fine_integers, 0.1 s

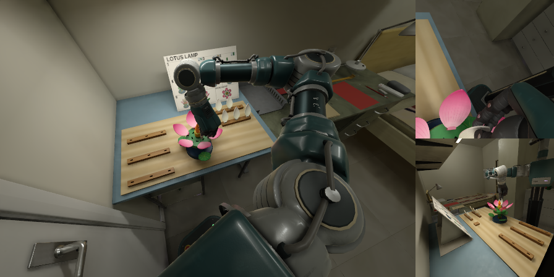R 379 -248 191, 22 7 -97, -95 -19 -23, 0, tips 15 41 124, 24 51 126, 6 52 125, -10 43 56, -22 42 50. Base. Head -37 55. Camera 110 -48 621, 45 -34 -82, -61 -79 0
37897,-24763,19149,-22773,18545,-1900,0,1530,4073,12398,2409,5135,12563,589,5239,12516,-1013,4324,5569,-2198,4190,5047,0,0,0,-6528,9630

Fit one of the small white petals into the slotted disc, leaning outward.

37871,-24794,19104,-22807,18640,-1967,39,1633,5400,11912,2175,4389,12262,601,4699,12265,-1026,4348,5557,-2122,4105,5117,2,-4,-3,-6500,9624
